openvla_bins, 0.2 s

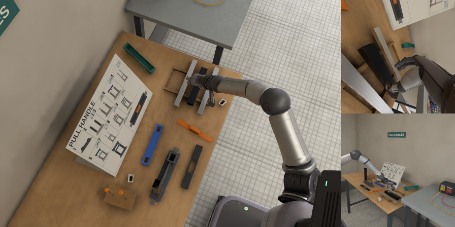R 122 -134 1437, 13 2 99, -93 -35 13, 47, tips 12 9 105, 20 69 106, 5 69 105, -9 34 55. Base. Camera 1349, 1 -37 -93

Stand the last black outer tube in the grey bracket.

128 128 128 128 128 128 149 128 128 128 128 128 128 128 128 128 128 128 128 128 128 128
